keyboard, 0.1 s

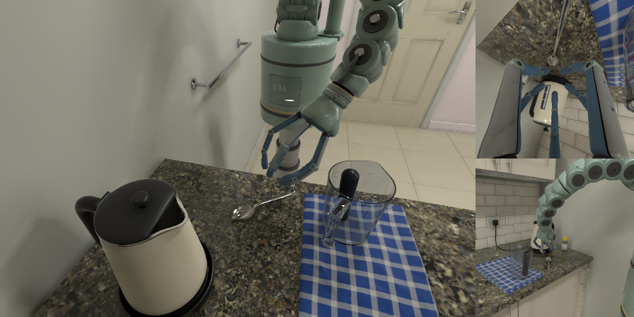R 71 391 427, -60 76 -26, -3 -34 -94, 46, tips 0 -30 191, 28 -9 191, 17 23 191, -17 23 191, -27 -9 191. Camera 522, -3 63 78, 100 5 0

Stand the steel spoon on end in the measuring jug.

> a5 f12 w4 k3 e2 x12 thumb 0 -3 2 index 7 -2 3 middle 5 7 4 ring -5 7 4 little -9 -2 4
